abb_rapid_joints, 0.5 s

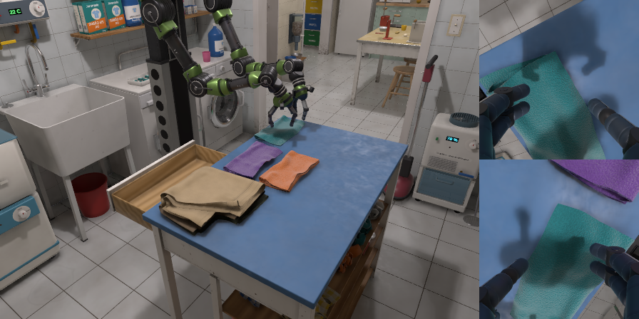R joints -13 24 84 12 -70 162, 652 -68 948, -2 -1 -100, -86 -51 2, 73, tips 0 -46 146, 12 44 147, -12 44 147. L joints -11 25 81 13 -69 160, 662 89 940, -2 1 -100, 86 -50 -2, 69, tips 0 44 145, 12 -43 146, -12 -43 146. Torso joints 690. Base. Camera 1364 -1400 1638, -51 70 -51, 82 57 -3
T_ROB_R: MoveAbsJ [-13.1,24.1,83.7,11.6,-70.5,162.2], vmax, fine, tool0;
T_ROB_R: g_MoveTo 73.1;
T_ROB_R: Set_thumb [0.0,-45.8,145.5];
T_ROB_R: Set_index [11.5,44.4,146.9];
T_ROB_R: Set_middle [-11.5,44.5,146.7];
T_ROB_L: MoveAbsJ [-10.9,24.8,81.4,12.5,-69.2,160.0], vmax, fine, tool0;
T_ROB_L: g_MoveTo 69.2;
T_ROB_L: Set_thumb [0.0,43.7,145.2];
T_ROB_L: Set_index [11.5,-42.6,146.4];
T_ROB_L: Set_middle [-11.5,-42.6,146.4];
Set_torso [690.2];
Set_base [0.0,0.0,0.0];

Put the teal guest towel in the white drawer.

T_ROB_R: MoveAbsJ [-14.2,26.0,75.3,11.1,-67.8,160.5], vmax, fine, tool0;
T_ROB_R: g_MoveTo 83.3;
T_ROB_R: Set_thumb [0.0,-50.6,145.6];
T_ROB_R: Set_index [11.5,49.4,146.9];
T_ROB_R: Set_middle [-11.5,49.4,146.7];
T_ROB_L: MoveAbsJ [-12.1,27.1,73.5,10.7,-68.8,159.8], vmax, fine, tool0;
T_ROB_L: g_MoveTo 72.1;
T_ROB_L: Set_thumb [0.0,45.7,145.2];
T_ROB_L: Set_index [11.5,-43.9,146.4];
T_ROB_L: Set_middle [-11.5,-43.9,146.4];
